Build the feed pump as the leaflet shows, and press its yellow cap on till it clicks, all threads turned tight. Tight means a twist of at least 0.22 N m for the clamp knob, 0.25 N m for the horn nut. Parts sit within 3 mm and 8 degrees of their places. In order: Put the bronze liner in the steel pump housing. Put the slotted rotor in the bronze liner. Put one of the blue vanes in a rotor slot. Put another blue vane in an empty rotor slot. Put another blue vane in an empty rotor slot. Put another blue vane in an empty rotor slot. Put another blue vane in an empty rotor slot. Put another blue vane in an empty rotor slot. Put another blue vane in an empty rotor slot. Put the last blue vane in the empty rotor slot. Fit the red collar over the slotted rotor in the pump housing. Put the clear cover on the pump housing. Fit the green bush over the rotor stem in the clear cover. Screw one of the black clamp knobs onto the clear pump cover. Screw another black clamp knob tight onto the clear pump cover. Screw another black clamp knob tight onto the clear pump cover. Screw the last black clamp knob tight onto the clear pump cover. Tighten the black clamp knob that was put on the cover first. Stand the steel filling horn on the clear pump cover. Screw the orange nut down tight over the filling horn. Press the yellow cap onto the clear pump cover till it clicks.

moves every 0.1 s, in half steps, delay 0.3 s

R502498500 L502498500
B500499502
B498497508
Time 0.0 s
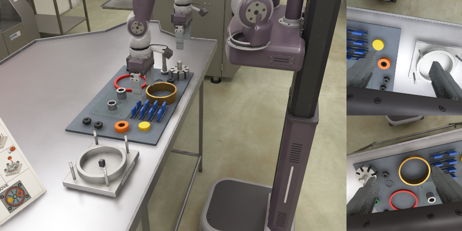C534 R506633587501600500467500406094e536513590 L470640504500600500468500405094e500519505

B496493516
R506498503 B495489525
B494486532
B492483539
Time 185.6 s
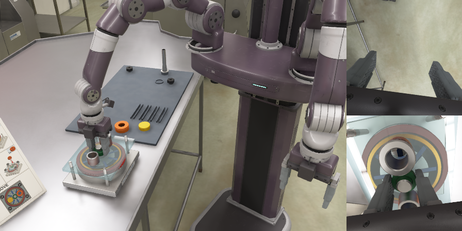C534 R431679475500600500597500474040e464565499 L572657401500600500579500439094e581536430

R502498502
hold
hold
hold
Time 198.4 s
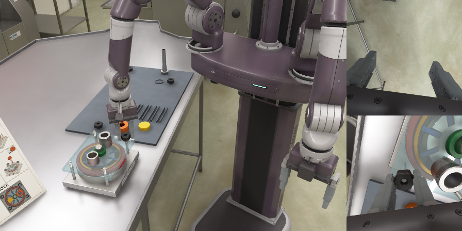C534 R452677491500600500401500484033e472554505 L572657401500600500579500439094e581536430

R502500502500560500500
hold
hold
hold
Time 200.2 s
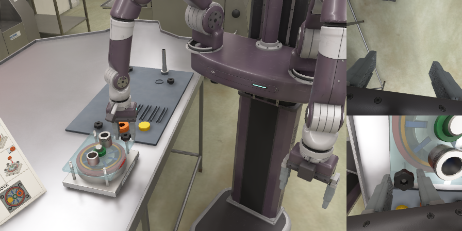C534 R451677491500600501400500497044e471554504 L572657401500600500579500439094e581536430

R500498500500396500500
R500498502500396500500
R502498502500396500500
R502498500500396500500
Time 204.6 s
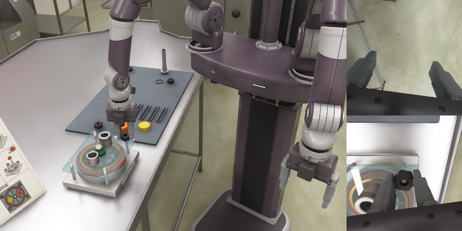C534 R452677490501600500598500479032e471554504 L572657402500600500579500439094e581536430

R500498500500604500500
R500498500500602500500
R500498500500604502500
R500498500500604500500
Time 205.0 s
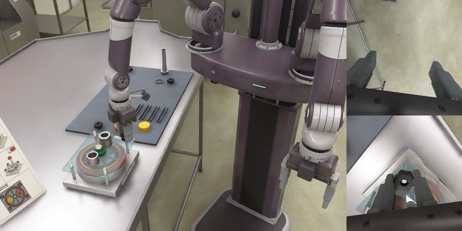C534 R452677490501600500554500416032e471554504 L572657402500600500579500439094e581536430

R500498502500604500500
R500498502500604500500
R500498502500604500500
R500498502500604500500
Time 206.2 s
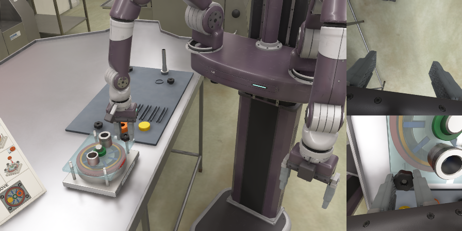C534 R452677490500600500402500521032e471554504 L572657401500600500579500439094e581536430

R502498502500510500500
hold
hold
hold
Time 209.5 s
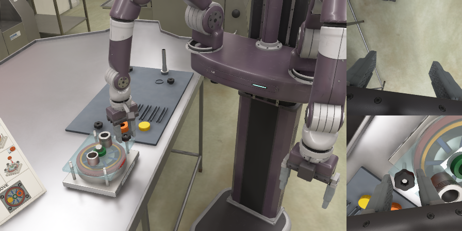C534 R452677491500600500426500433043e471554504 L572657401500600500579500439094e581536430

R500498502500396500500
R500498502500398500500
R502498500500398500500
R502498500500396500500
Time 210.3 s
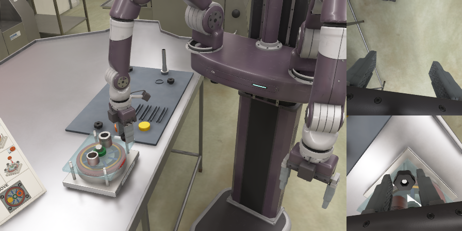C534 R452677491500600500567500426043e471554504 L572657401500600500579500439094e581536430

R502498502500396500500
R502498500500396500500
R502498502500396500500
R502498502500398500500
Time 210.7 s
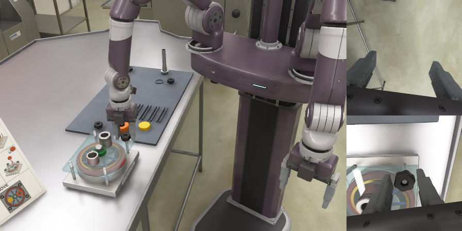C534 R452677491500600500600500495043e471554504 L572657401500600500579500439094e581536430

R500498502500398500500
R500500500500396500500
R500500500500396500500
R502498502500396500500
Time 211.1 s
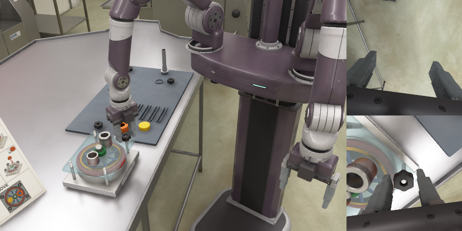C534 R452677491500600500574499567043e471554504 L572657401500600500579500439094e581536430

R502498502498406500500
R502498502498446500500
R502498502500482502500
hold
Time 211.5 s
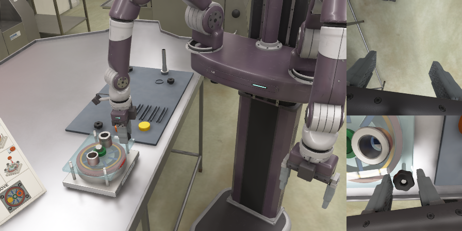C534 R452677491501600501505499600043e471554504 L572657401500600500579500439094e581536430

hold
R500498500500502500460
R500498502500500500460
R501498504500500500467
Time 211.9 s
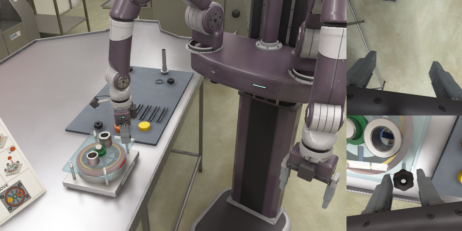C534 R452677491500600500489500599043e471554504 L572657401500600500579500439094e581536430

hold
R502498502500510500500
R502500502500548500500
R502500502500586500500
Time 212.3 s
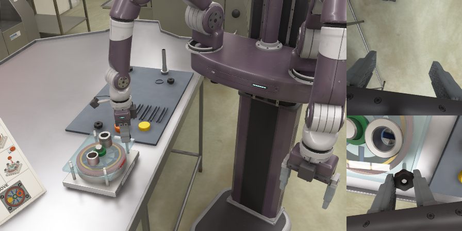C534 R452677490500600500489500599032e471554504 L572657401500600501579500439094e581536430

R502500502500602500500
R502500502498602500500
R502500502498602500500
R500500502498604500500
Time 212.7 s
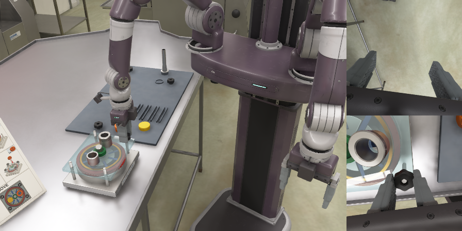C534 R452677490500600500533500594032e471554504 L572657401500600500579500439094e581536430

R500500502498604500500
R500500502498604500500
R500500502498604500500
R500500502498604500500
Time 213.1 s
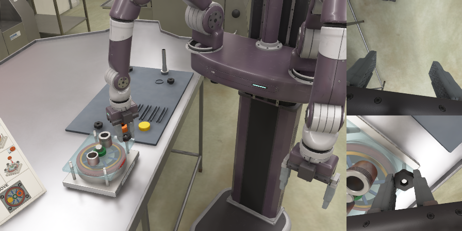C534 R452677490500600501590500544032e471554504 L572657401500600501579500439094e581536430

R502500502498604502500
R502500502498604502500
R502500502500604502500
R502500502500604502500
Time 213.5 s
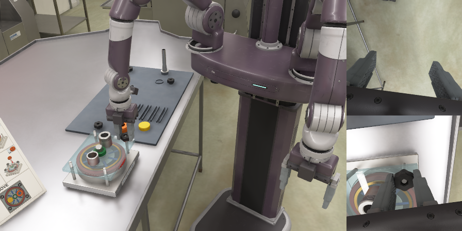C534 R452677490501600501595500467032e471554504 L572657401500600500579500439094e581536430

R502500502500604502500
R502500502500604502500
R502500502500604502500
R502500502500602502500
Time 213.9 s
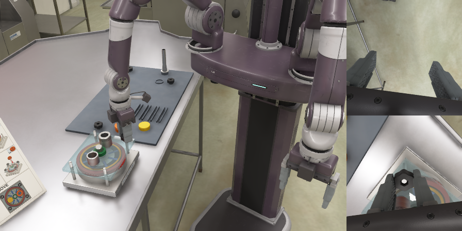C534 R452677490501600501544500410032e471554504 L572657401500600500579500439094e581536430

R502500502500604502500
R502500502500604502500
R502500502500604500500
R502500502500604500500
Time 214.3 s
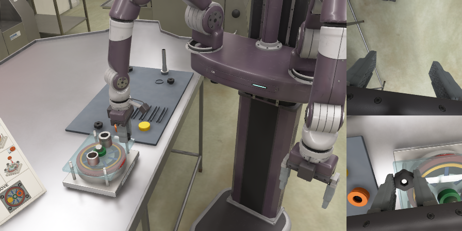C534 R452677490501600500467500405032e471554504 L572657401500600500579500439094e581536430

R502500502500602500500
R502500502500604500500
R502500500500604500500
R502500500500604500500
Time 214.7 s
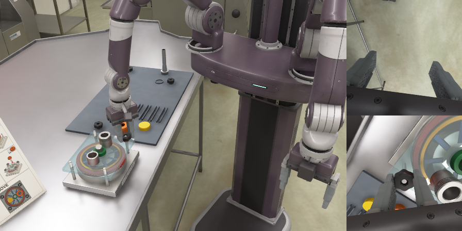C534 R452677490501600500410500456032e471554504 L572657401500600500579500439094e581536430

R502500502500604500500
R500500502500594500500
R500500502500556500500
hold
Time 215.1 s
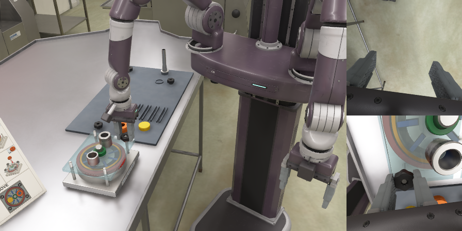C534 R452677490500600500406500533032e471554504 L572657402500600500579500439094e581536430

hold
R500500500500500500511
hold
hold
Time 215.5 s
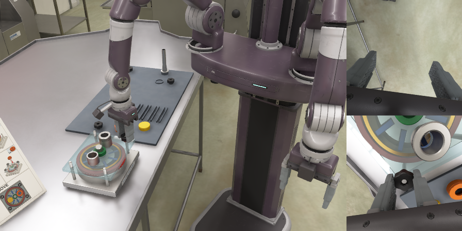C534 R452677490500600500422500563032e471554504 L572657401500600500579500439094e581536430

R502498502
hold
R502498502500472500500
R502498502500430500500
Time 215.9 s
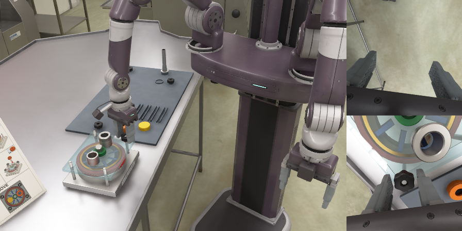C534 R451678490500600500422500563043e471554504 L572657401500600500579500439094e581536430

R502498502500404500500
R500500502500398500500
R500500500500398500500
R502498500500396500500
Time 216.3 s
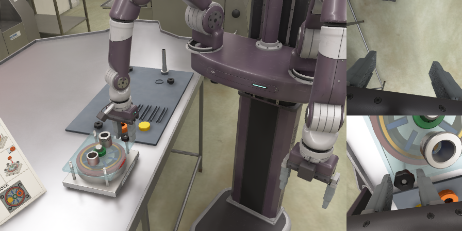C534 R452677490500600500406500533043e471554504 L572657401500600500579500439094e581536430

R502498502500396500500
R502498502500396500500
R502498502500396500500
R500498502500398500500
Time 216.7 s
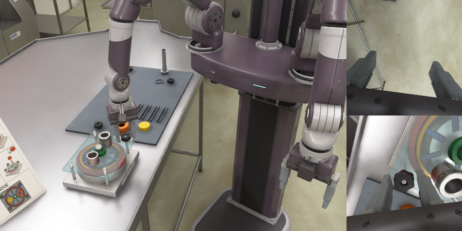C534 R452678490500600500410500457043e471554504 L572657401500600500579500439094e581536430

R500498502500398500500
R502498500500398500500
R502498500500424500500
R502500502500466500500
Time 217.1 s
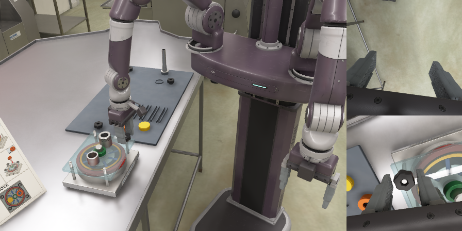C534 R451678490500600500467500406043e471554504 L572657401500600500579500439094e581536430

R500500502500492500500
hold
hold
R502498502
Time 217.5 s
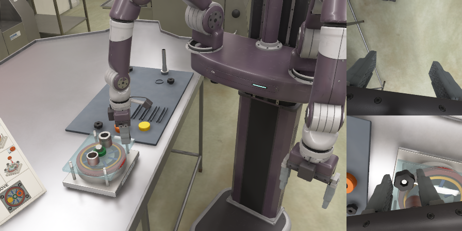C534 R452678490500600500511500401043e471554504 L572657401500600500579500439094e581536430

R502498502500500500460
R502498502500500500460
R502498500500500500462
hold
R502498502500510500500
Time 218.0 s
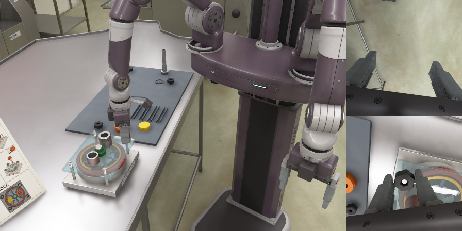C534 R452678490500600500511500401033e471554504 L572657401500600500579500439094e581536430

R502498502500544500500
R502498502500578500500
R502498502500594500500
R502498502500596500500
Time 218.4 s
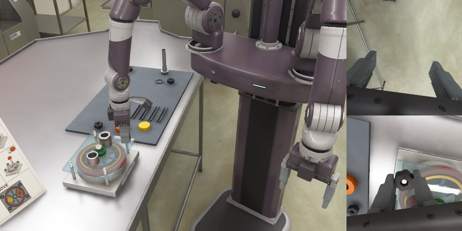C534 R452678490500600500503500400032e471554504 L572657401500600500579500439094e581536430

R502498502500596500500
R502498500500596500500
R502498500500596500500
R502498500500594500500
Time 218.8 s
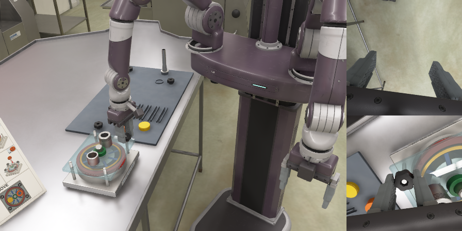C534 R452678490501600500438501421032e471555504 L572657401500600500579500439094e581536430

R502498500500596500500
R502498500500588500500
R502498500500552500500
hold
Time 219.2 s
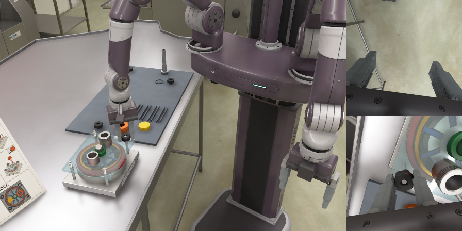C534 R452678490501600500402501482032e471555504 L572657402500600500579500439094e581536430

hold
R502498502500500500511
hold
hold
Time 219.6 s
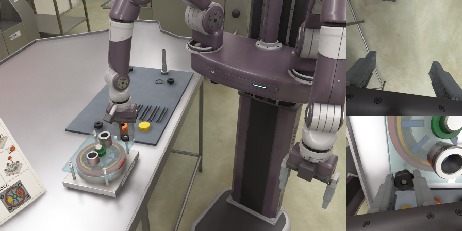C534 R452678490501600500401501514032e471555504 L572657402500600500579500439094e581536430

hold
hold
R500486500
R500468500500500500511
R494452513500492500500
